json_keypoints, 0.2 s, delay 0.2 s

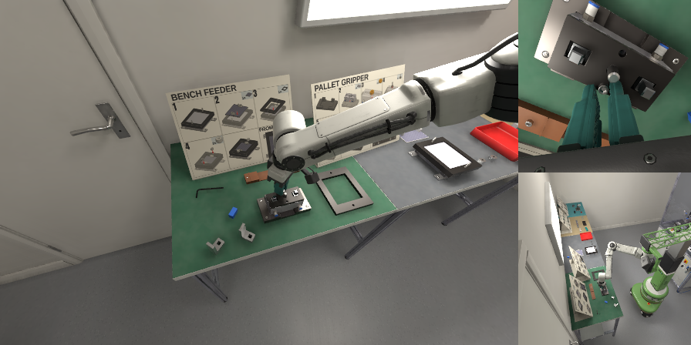R 815 -26 71, 0 0 -100, -56 83 0, 14. Base. Head -22 50. Camera 513 167 575, 59 -23 -77, -37 -93 0
{"arm": {"points": [815.4, -26.6, 190.6, 824.5, -40.1, 70.6, 805.9, -12.2, 70.7]}, "base": [0.0, 0.0, 0.000], "head": [-0.377, 0.881]}

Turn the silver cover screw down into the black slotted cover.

{"arm": {"points": [813.8, -24.9, 191.4, 820.7, -31.6, 71.4, 806.4, -17.7, 71.5]}, "head": [-0.379, 0.879]}
